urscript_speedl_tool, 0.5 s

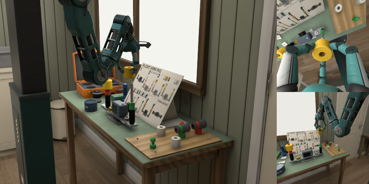R -43 333 1588, 0 100 0, -42 0 -91, 47, tips 0 -33 152, 27 15 152, -28 16 152. Base. Camera 635, 0 27 96, 100 0 0

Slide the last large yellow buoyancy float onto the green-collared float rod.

speedl(in_tool([0.017, -0.006, 0.057, 0.02, 0.01, 0.00]), a=5)
rq_move(199)
set_thumb([0.000, 0.000, 0.000])
set_index([0.000, 0.000, 0.000])
set_middle([0.000, 0.000, 0.000])
set_base([0.000, 0.000, 0.000])
